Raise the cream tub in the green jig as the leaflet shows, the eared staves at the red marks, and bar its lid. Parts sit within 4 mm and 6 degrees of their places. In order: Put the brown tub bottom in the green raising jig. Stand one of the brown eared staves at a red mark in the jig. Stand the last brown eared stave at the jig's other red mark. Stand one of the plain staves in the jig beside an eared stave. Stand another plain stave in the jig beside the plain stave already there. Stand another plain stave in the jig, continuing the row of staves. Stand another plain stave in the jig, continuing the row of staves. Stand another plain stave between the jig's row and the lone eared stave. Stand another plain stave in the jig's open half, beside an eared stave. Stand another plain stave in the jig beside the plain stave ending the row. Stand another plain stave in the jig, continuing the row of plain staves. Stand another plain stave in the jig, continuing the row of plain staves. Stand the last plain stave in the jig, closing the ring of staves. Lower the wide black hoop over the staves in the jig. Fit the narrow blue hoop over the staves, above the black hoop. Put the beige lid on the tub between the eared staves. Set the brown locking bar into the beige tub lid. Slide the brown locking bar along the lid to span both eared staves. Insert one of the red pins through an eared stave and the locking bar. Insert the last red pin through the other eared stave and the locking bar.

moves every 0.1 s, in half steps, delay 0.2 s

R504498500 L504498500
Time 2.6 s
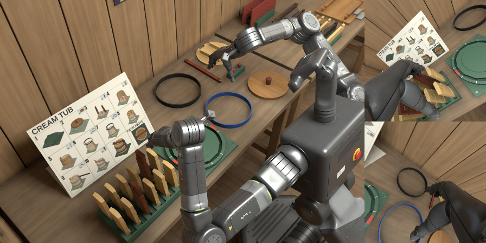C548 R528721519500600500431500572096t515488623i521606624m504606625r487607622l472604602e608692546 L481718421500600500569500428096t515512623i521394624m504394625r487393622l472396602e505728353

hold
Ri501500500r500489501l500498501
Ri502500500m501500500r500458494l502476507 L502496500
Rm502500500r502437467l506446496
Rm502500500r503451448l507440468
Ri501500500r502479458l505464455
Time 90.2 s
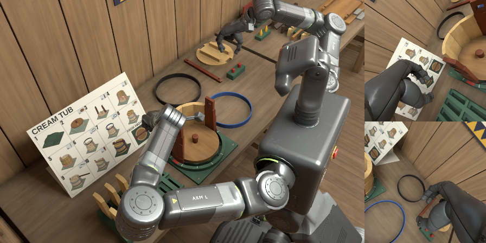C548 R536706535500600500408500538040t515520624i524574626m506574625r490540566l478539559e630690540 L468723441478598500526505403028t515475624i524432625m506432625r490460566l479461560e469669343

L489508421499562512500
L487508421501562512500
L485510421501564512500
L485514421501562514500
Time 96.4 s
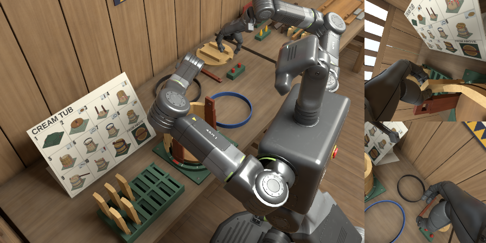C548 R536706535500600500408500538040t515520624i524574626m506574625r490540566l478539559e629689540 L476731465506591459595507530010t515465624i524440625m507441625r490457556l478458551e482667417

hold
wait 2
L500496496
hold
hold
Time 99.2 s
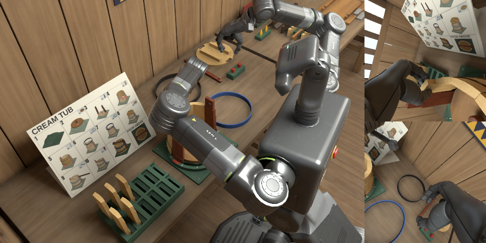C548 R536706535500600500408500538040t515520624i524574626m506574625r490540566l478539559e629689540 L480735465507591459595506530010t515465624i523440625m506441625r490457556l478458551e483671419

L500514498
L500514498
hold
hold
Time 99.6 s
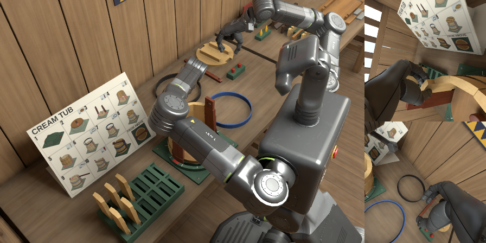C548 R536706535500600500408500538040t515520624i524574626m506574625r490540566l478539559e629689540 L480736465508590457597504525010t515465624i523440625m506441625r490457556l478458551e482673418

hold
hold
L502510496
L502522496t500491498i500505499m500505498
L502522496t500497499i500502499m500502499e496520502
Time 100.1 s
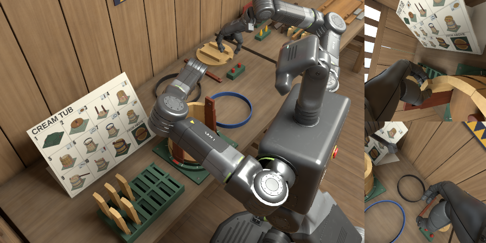C548 R536706535500600500408500538040t515520624i524574626m506574625r490540566l478539559e629689540 L480737466508590457597504525010t515465624i523440625m506441625r490457556l478458551e482674418

Lt500501500i500499500m500499500e496516500
Li499498500
Lt500501500i500497500m500498500
Lt500502500i500497500m500497500
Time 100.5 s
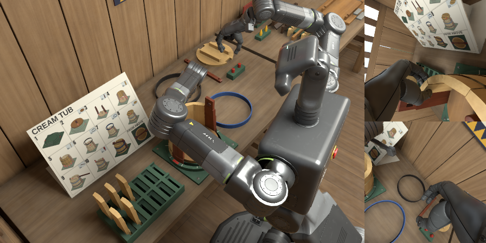C548 R536706535500600500408500538040t515520624i524574626m506574625r490540566l478539559e629690540 L480741465508590457597504525012t515467624i524440625m506441625r490457556l478458551e481676419

Lt500506500i500494500m500493500r500501501l500501501
Lt500506500m500493500r500500503
Lt500505500r500501504l500501504
L500498498r500502507
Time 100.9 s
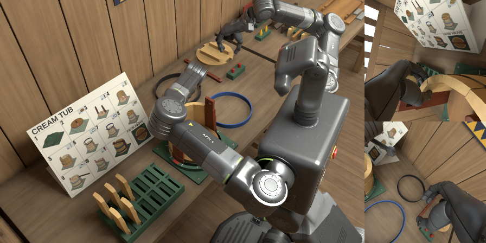C548 R536706535500600500408500538040t515520624i524574626m506574625r490540566l478539559e629690540 L480741465508590457597504525019t515470624i523435625m506436625r490457556l478459551e481677419

L500494498l501501506
L500470498m501500500r500501504e508476499
L498446496500504500500r500500502l501501504e509456493
L489440493502514500500r500500502e500456482
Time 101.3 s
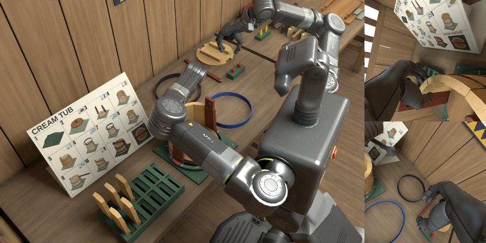C548 R536706535500600500408500538040t515520624i524574626m506574625r490540566l478539559e629690540 L480741465508590457597504525028t515474624i523432625m506432625r490460563l478460556e481677419

L477452488502526500500l500500501e487470469
L460470482500542500500e474482454
L450482476500554500500e466482439
L449490469502562500500e463478423
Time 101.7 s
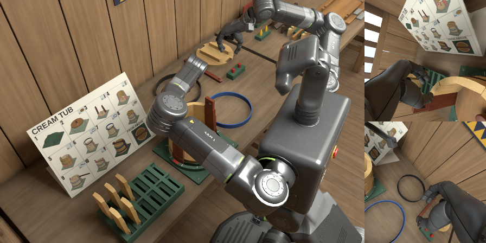C548 R537706535500600500408500538040t515520624i524574626m506574625r490540566l478539559e629689540 L477731465504590457598503517028t515474624i523432625m507432625r490460566l479461560e480669415

L452494462502564500500e464476413
L460494455500564500500
L462494453500564502500
L465496449502564500500
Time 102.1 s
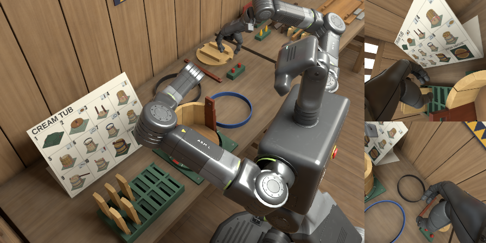C548 R536706535500600500407500538040t515520624i524574626m506574625r490540566l478539559e629690540 L467729460488590459598503479028t515474624i523432625m507432625r490460566l479461560e473666401

L465496449502564500500
L467498447502564500500e482506369
L467498447500564500500
L469498445500564500500
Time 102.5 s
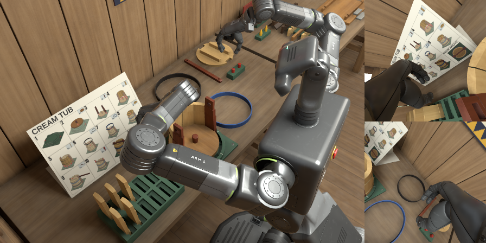C548 R536706535500600500408500538040t515520624i524574626m506574625r490540566l478539559e629690540 L459728451472591468580504440028t515474624i523432625m507432625r490460566l479461560e467664379

L471498444500564498500
L471498442502564498500
L471498442502564498500
L472500438500564500500e537532382
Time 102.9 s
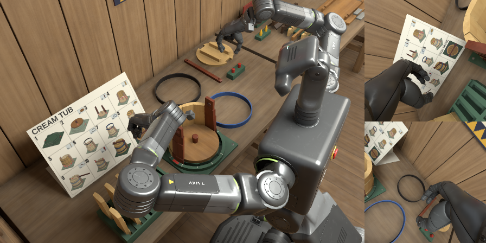C548 R536706535500600500408500538040t515520624i524574626m506574625r490540566l478539559e630689540 L453728442461590482548503412028t515474624i523432625m507432625r490460566l479461560e466668353

L472498440500564500500
L475498442500562500500
L475498444500560498500
L475500442500560500500
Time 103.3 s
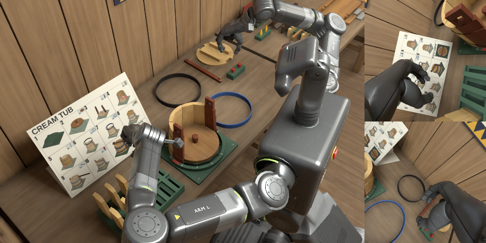C548 R536706534500600500408500538040t515520624i524574626m506574625r490540566l478539559e630689540 L448729431458591500508503400028t515474624i523432625m507432625r490460566l479461560e472675330

L475500442500562500500
L476502440500564500500
L479502442500564498500
L483510449500556498500
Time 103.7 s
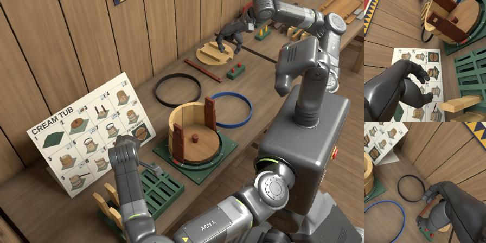C548 R536706534500600500408500538040t515520624i524574626m506574625r490540566l478539559e630689540 L443728421462591516469503405028t515474624i523432625m507432625r490460566l479461560e478682319

L488522461500546500500
L494524476500528500500
L497514490
hold
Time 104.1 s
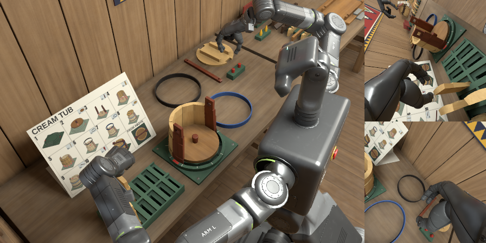C548 R536706534500600500408500538040t515520624i524574626m506574625r490540566l478539559e630689540 L440730412470591529437504423028t515474624i523432625m507432625r490460566l479461560e478686317

L502500500498500500500
hold
L500504500
L498520502496502500500
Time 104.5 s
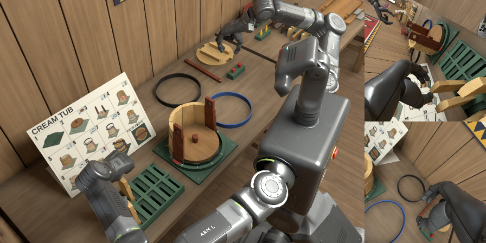C548 R536706534500600500408500538040t515520624i524574626m506574625r490540566l478539559e630689540 L439732411472591531433504426028t515474624i523432625m507432625r490460566l479461560e478687318

L498536502e493498507
L500544502
L500536500t500496500i501503500m500504500
L502522500t500495500i501509500m500509500
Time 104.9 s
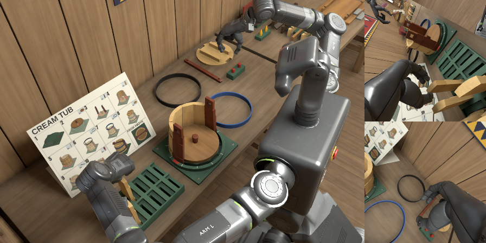C548 R536706534500600500408500538040t515520624i524574626m506574625r490540566l478539559e630689540 L439736411472592529432503427028t515474624i523432625m507432625r490460566l479461560e477687319

Li500504500m500505500
Lt500496500i500505500m500505500
L500498500t500496500i500503500m500503500
Lt500496500
